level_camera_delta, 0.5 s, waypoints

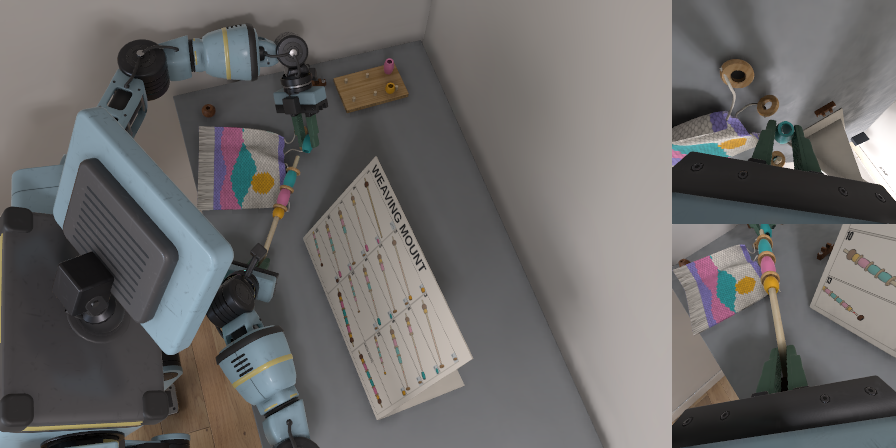R -111 1392 575, 21 70 68, 96 -1 -28, 10. L -17 1383 869, 19 75 -64, 82 -48 -32, 23. Base. Camera 1440, 3 90 43, 100 -3 0

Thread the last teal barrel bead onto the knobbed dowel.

R500500500500500500490 L496501492492501501478 B500500500
